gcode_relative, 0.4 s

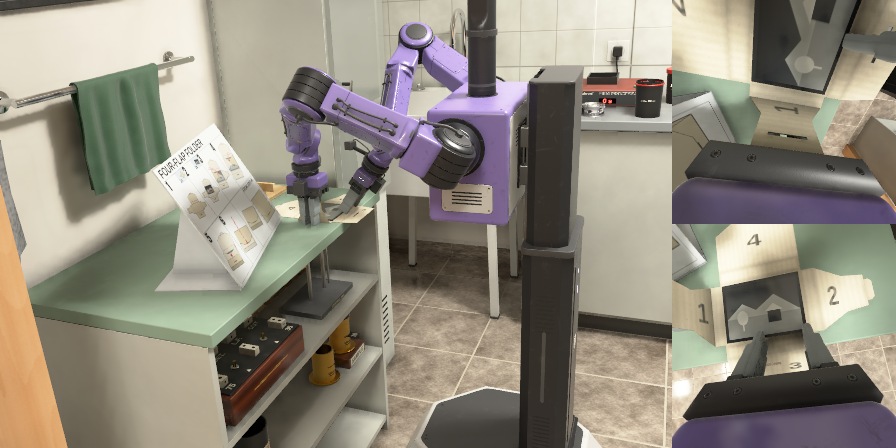R 418 -70 19, 58 -2 -82, -4 -100 0, 50. L 477 49 13, 0 0 -100, -100 5 0, 15. Base. Camera -295 1541 626, 40 -85 -35, -91 -40 -8

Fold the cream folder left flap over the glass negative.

T1 G91 G1 X0.0 Y0.0 Z0.0 A0.0 B0.0 C0.0 S50.4
T2 G91 G1 X-0.5 Y-1.9 Z4.9
